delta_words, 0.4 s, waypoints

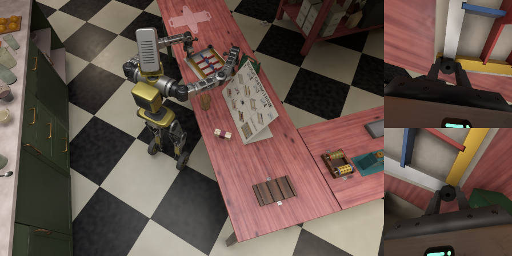R 280 1545 1420, 0 100 0, 35 0 94, 35. L -78 1548 1593, 0 100 0, 43 0 -90, 35. Base. Camera 2547, -3 87 49, 100 3 0

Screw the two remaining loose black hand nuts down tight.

R down 2 cw 20 close 35 L away 1 cw 49 close 10 B500500500
